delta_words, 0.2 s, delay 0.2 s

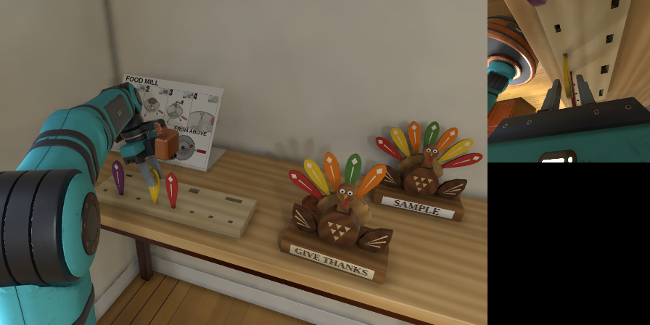R -226 494 800, 32 94 -11, 32 0 95, 30. Camera 606, 2 48 88, 100 -4 0

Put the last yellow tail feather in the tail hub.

R right 1 close 30
